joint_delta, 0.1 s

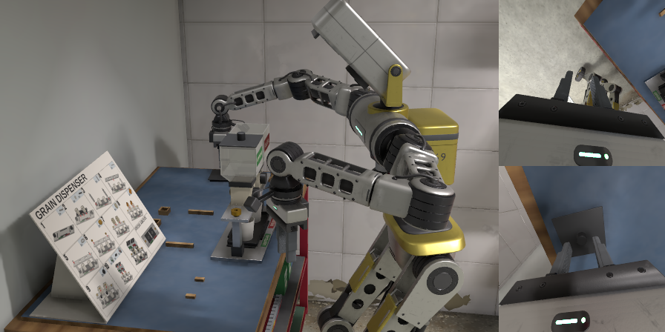R joints 99 65 -120 57 -74 73 -1, 463 -556 849, 0 0 -100, 18 98 0, 40. L joints 111 83 -99 118 -82 99 -129, 346 370 978, 0 0 -100, 29 -96 0, 34. Torso joints 369. Base. Camera 482 1583 1628, -5 -94 -35, -100 6 -3

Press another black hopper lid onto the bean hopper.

R480492502487508486494500 L500499500500500500500500 B500500500
